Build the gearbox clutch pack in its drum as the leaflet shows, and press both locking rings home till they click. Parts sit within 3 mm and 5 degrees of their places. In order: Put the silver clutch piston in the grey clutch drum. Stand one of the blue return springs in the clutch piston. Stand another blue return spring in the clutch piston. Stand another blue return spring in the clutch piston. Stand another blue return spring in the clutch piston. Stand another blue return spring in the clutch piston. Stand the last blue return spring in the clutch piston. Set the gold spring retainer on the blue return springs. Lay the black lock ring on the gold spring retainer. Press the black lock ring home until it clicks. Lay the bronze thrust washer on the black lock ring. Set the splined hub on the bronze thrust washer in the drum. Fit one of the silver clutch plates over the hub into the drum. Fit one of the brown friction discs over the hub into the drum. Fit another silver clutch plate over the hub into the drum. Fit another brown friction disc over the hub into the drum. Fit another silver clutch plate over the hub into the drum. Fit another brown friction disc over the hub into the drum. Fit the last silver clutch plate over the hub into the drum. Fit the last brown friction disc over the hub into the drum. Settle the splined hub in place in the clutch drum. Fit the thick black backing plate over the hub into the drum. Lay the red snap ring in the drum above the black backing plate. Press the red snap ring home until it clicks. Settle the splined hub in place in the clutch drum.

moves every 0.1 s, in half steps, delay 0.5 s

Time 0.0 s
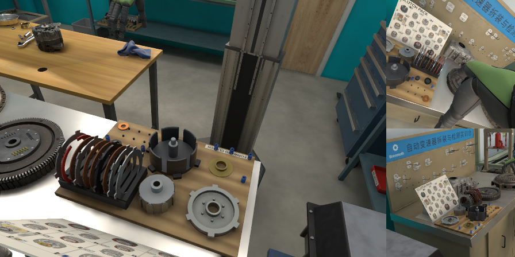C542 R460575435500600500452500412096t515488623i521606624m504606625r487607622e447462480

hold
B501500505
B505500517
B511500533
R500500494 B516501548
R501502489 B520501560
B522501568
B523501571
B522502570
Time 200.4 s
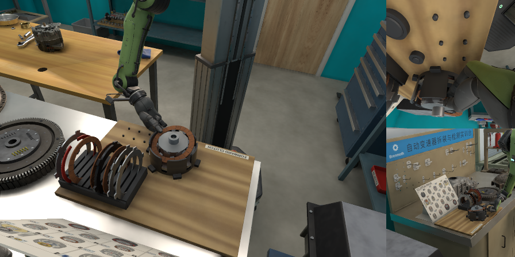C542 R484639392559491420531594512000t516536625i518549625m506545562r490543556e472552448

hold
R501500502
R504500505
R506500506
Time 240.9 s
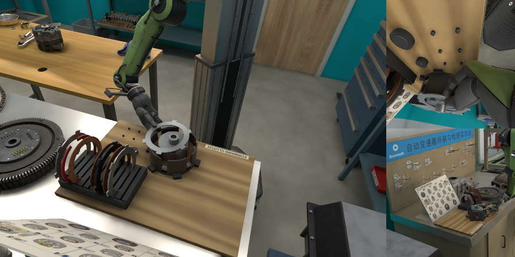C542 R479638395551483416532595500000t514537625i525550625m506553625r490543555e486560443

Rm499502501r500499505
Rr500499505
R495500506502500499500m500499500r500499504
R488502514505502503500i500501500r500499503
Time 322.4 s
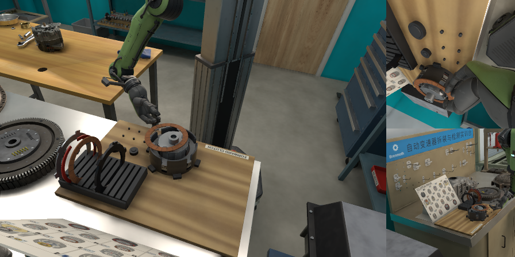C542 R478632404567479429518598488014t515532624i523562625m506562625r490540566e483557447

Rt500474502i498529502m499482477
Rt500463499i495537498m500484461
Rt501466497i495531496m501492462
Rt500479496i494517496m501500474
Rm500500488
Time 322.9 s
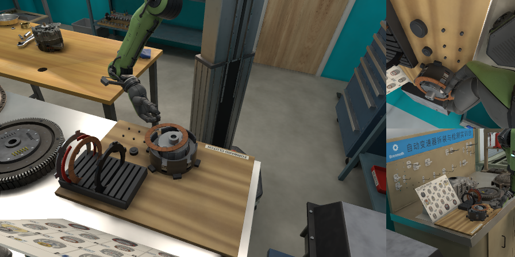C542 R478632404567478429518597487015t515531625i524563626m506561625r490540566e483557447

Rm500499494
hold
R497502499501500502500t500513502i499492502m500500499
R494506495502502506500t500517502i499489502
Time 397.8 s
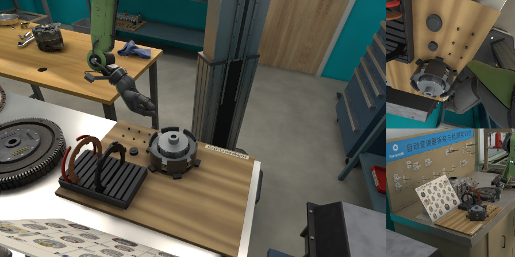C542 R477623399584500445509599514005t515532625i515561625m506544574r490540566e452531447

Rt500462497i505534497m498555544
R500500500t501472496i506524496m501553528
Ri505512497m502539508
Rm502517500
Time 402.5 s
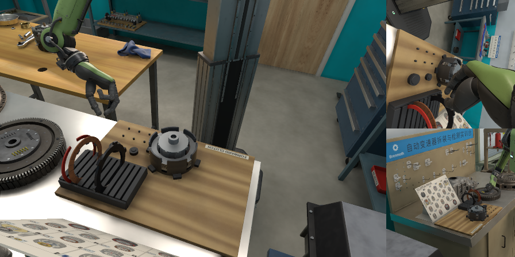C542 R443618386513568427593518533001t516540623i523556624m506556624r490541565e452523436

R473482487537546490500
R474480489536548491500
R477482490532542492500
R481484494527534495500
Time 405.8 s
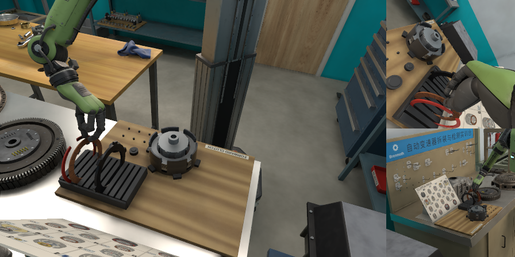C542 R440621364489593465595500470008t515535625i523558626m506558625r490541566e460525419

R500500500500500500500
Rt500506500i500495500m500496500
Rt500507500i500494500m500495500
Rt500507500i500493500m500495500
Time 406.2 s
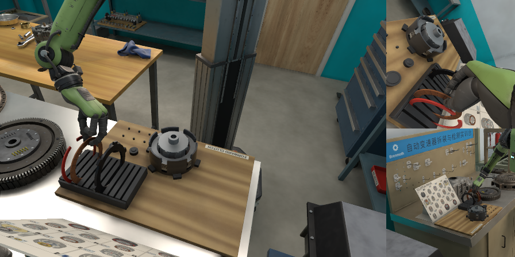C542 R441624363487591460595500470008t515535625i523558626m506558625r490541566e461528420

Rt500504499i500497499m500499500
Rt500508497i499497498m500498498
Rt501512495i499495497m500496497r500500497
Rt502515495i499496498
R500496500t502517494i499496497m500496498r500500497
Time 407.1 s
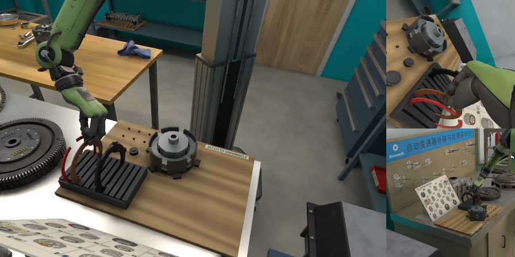C542 R441624363487591460595500470000t515538625i523552626m506553624r490541565e461528420

R493450492521500494500m499489494
R495442493524500491500r500501497
R502434495531500491500
R507428497536500488500
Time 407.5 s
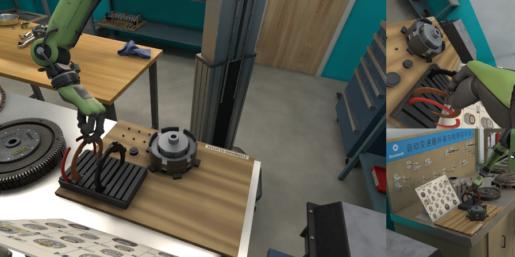C542 R440621363488592463595500470000t515541624i524553626m506554625r490541561e460526418

R509424501534500487500r500501499
R504424505529502485500
R500430506522502485500
R501436504514500486500
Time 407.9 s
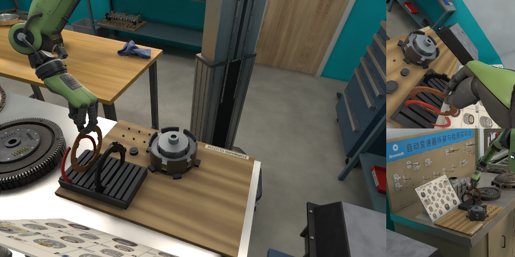C542 R439611362494597478595500470000t515541624i525553625m506554625r490542558e460518412

R516450496507496485500
R534464487499490481500
R552474478491486476500
R563478474485484471500
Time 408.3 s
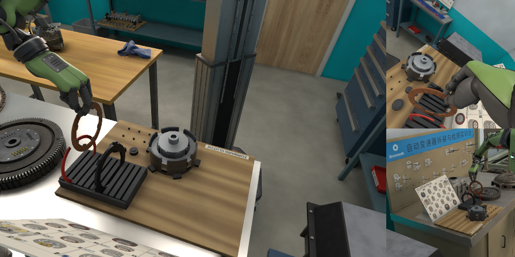C542 R441595362503600502595498469000t515541624i525553625m506554625r490543556e462510403

R575482472482482470500
R579492472481482471500
R578522479473480478500
R568552494465480487500
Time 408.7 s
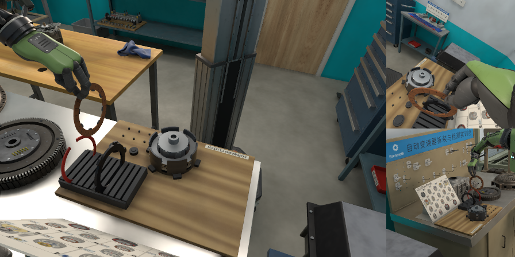C542 R444584362514599508595489472000t515541624i525553625m506554625r490543556e463509401

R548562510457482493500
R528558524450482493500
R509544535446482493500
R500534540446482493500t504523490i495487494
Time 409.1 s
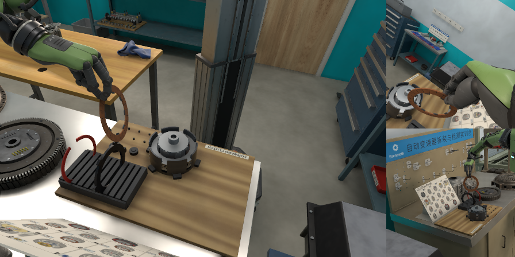C542 R460581355534594500593466487000t515541624i525553625m506554625r490543556e464511399

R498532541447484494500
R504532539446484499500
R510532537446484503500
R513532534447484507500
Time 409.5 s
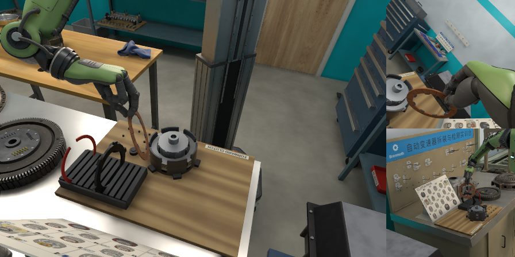C542 R471592355542588477591460512000t515541624i525552625m506554625r490543556e462516404

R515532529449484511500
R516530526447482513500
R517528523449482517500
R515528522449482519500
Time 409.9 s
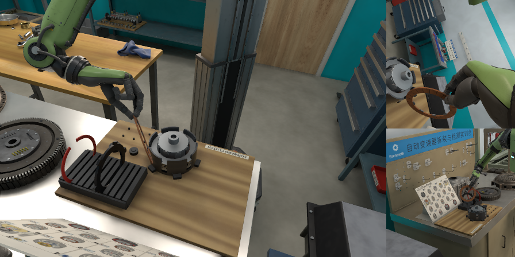C542 R472599363550571451586466538000t515541624i524553625m506554625r490543556e461522413

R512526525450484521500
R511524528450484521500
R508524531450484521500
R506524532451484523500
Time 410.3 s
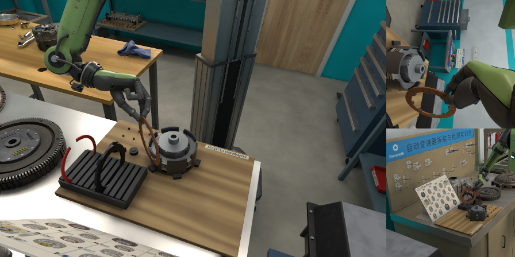C542 R475605369553552433582491557000t515541624i524553625m506554625r490543556e460525419

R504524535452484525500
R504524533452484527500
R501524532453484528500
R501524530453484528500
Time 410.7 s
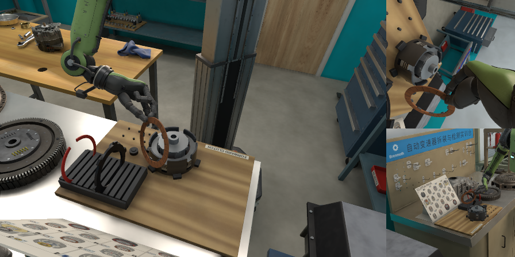C542 R478610373556533424573525564000t515541624i524553625m506553625r490543556e459526425

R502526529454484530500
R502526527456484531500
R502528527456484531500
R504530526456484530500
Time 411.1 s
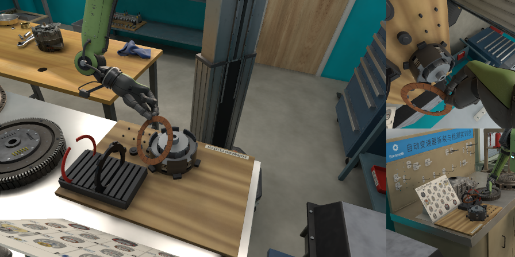C542 R479615380561515422558559556000t516541625i524553625m506552624r490543556e458527432

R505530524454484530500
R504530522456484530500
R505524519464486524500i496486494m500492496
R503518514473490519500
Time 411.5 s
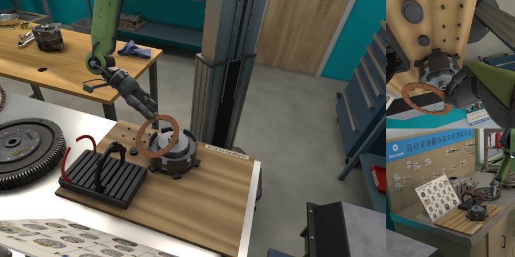C542 R479620387568503427537585537000t516541625i524553625m506552624r490543556e459530439

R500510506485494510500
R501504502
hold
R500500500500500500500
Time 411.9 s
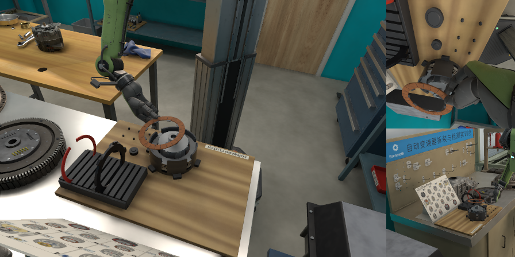C542 R480626392576496435513599509000t516541625i524553625m506552624r490543556e462537446

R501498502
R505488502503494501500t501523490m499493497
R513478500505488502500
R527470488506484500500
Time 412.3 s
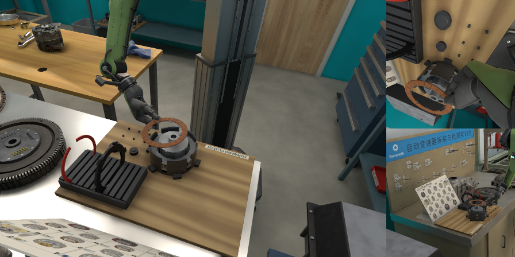C542 R481628394579495439504600497000t516541625i522553626m507552624r490543556e465540448

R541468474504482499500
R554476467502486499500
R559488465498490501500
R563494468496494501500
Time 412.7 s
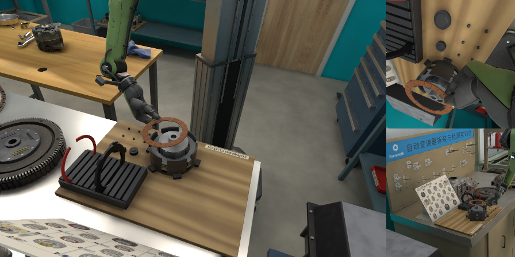C542 R481628395580496441504600498000t516541625i522553626m506552624r490543556e464539448

R565498473497498503500
R566498477498498505500
R567498479497498508500
R559494480499498509500t500523490i499486494
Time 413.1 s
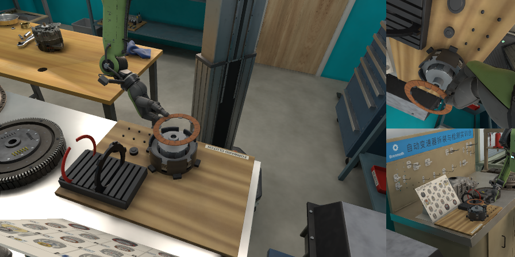C542 R489622391587498450504600502000t516541625i522553626m506551624r490543556e459531442

R546490481500498506500
R527492488
hold
R500500500500500500500
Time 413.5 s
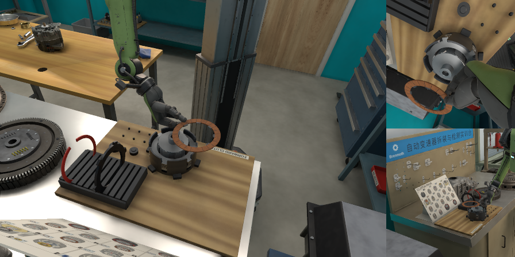C542 R505621384588499453500600499000t516541625i522553626m506551624r490543556e459530439

hold
B500500499
B500500490
B500500474
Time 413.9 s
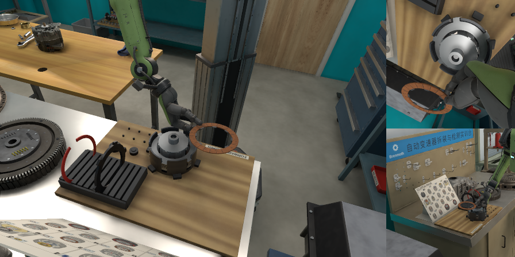C542 R513620381588503453496600499000t516541625i524553625m506552624r490543556e459530437

R499500503 B500500456
B500500442
B500500436
B500500436
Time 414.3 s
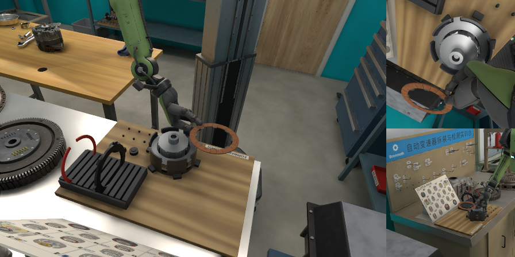C542 R513620381588503453496600499000t516541625i524553625m506552624r490543556e459529437

B500500443
B500500456
B500500474
hold
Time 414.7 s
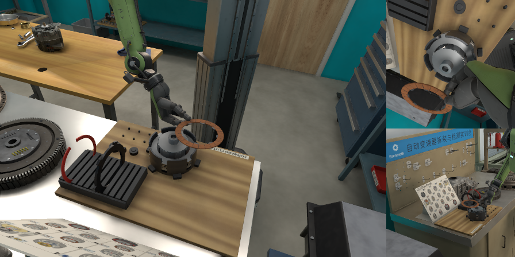C542 R502620387583503444496600500000t516541625i524553625m506552624r490543556e455529449

R503498498
hold
hold
hold
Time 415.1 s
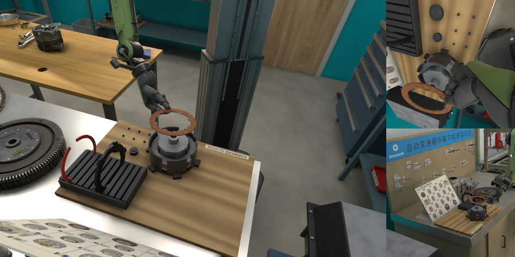C542 R487620399572503431496600500000t516541625i524553625m506552625r490543556e451529468

hold
R505512504502512499500
R512528506504524499500
R518536507507532499500
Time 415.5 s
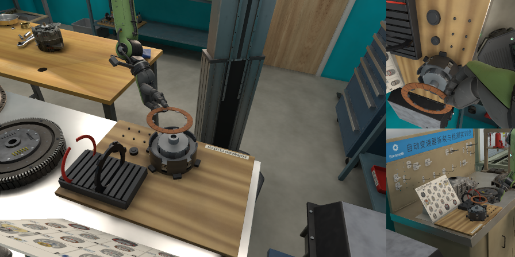C542 R486620400571503430496600501000t516541625i524553625m506552624r490543556e451529469

R522538508509534498500
R520538510508532497500
R518536507506526498500
R510532503501518502500
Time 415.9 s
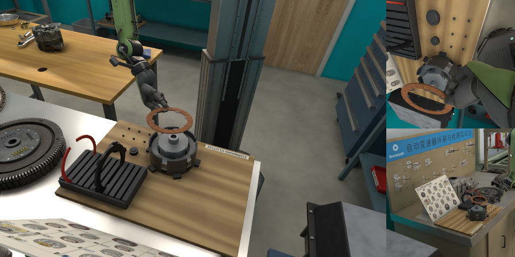C542 R487622400567503426497600502000t516541625i524553625m506552625r490543556e454533473

R506528501498510504500
R506526501496506505500
R507524502498506504500
R504516502500504503500
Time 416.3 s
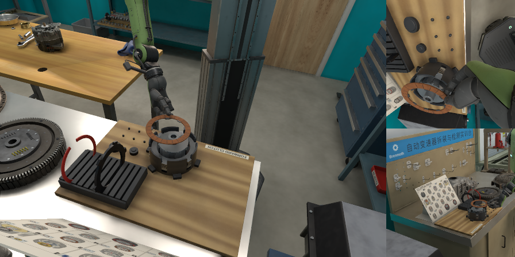C542 R490630401548507413500600508000t516541625i524553625m506552625r490543556e463542482

hold
R500500500
Rt500523490i496486493m499494497
Rt500517493i497489495m500496497
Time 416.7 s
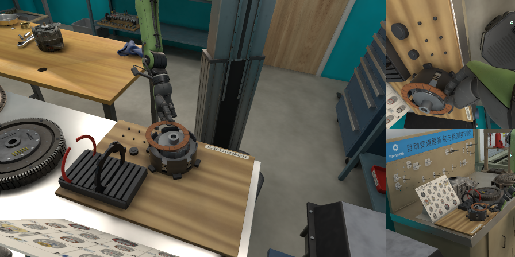C542 R491636401542507409498600507000t516541625i524553625m506552625r490543556e468547484

Rt500506498i499496499m500499499
Rt500499500i499501500m500501500
Rt500498500i499502500m500502500
Rt499497500i499503500m500504501
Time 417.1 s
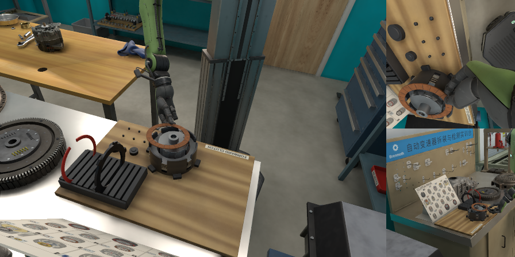C542 R492638401540508409497600507000t516541625i524553625m506551624r490543556e470549484

Rt499496500i500504500m500505501
Rt499493500i500506500m500507501r500498504
Rr500497506
Rt500497500m500504500r500498508
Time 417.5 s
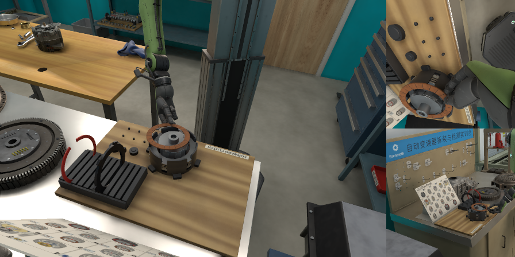C542 R492638402540508409497600507000t516540625i525554626m506552624r490543556e470549484

hold
Rr500500504
R499502508
R496504518500498500500
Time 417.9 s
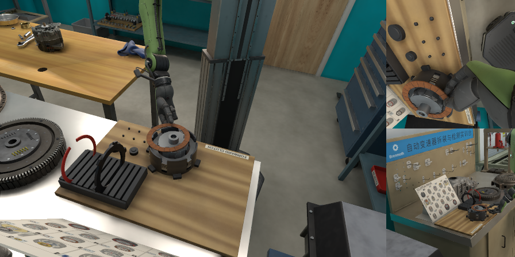C542 R492638402540508409497600507008t515535625i524559626m506557625r490542557e470549484

R492502526
R491500527500496500500
R495500516
R499500506
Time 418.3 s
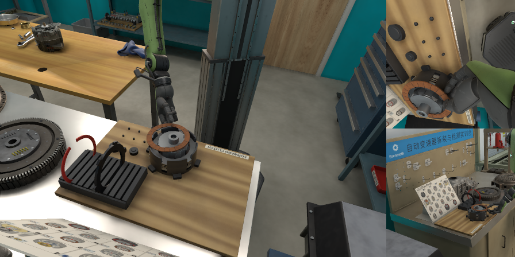C542 R492638401540508409497600507014t515532625i524561626m506561625r490540565e470549484

hold
hold
R480492513498494497500
R455484527497490492500
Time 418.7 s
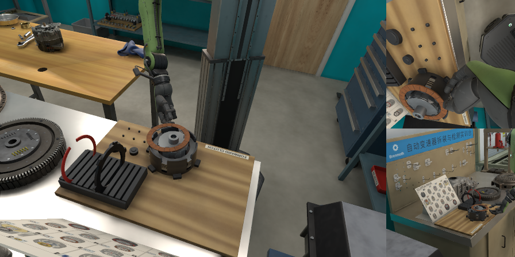C542 R491638406542508409497600507014t515532625i524562626m506561625r490540566e470547486

R435478540494486489500
R424474546492484486500
R418480554490488490500
R417490556488494494500
